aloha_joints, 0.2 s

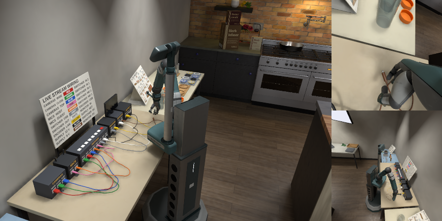R joints 19 23 126 30 72, 442 -96 909, 3 59 -80, -1 -80 -60, 11, tips 17 29 106, 17 66 108, 6 44 74. Torso joints 647. Base. Camera -1133 1162 2043, 65 -59 -48, -66 -75 3
[0.340, 0.404, 2.196, 0.517, 1.256, 0.12, 0.017, 0.029, 0.106, 0.017, 0.066, 0.108, 0.006, 0.044, 0.074, 0.647, 0.000, 0.000, 0.000]

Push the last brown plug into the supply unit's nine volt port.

[0.274, 0.467, 2.146, 0.503, 1.260, 0.12, 0.017, 0.028, 0.106, 0.017, 0.066, 0.108, 0.006, 0.044, 0.074, 0.647, 0.000, 0.000, 0.000]
